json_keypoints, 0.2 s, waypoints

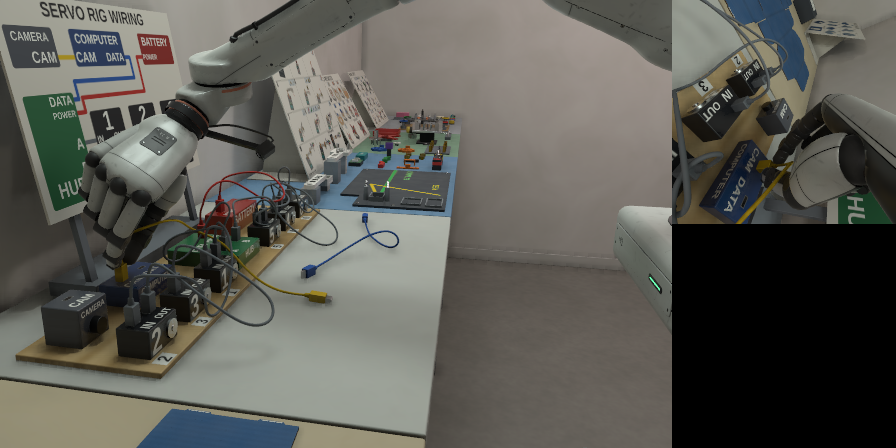R 864 89 79, 48 3 -88, -1 100 3, 0, tips 34 53 175, 29 83 176, 8 53 98, -14 52 85, -30 52 79. Base. Camera 402 775 344, 21 -94 -28, -98 -22 1
{"arm": {"points": [806.4, 84.9, 184.3, 864.2, 79.0, 78.8, 864.0, 99.0, 79.5], "thumb": [34.3, 53.4, 175.4], "index": [28.8, 83.5, 175.7], "middle": [7.9, 52.5, 97.7], "ring": [-13.9, 52.2, 85.1], "little": [-30.0, 52.2, 79.4]}, "base": [0.0, 0.0, 0.000]}

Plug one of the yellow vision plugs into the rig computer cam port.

{"arm": {"points": [806.0, 84.7, 181.9, 863.7, 76.4, 76.3, 863.5, 101.0, 77.1], "thumb": [42.3, 40.4, 175.4], "index": [27.8, 88.5, 175.7], "middle": [7.9, 52.6, 97.7], "ring": [-14.0, 51.5, 85.7], "little": [-29.1, 52.3, 79.4]}}
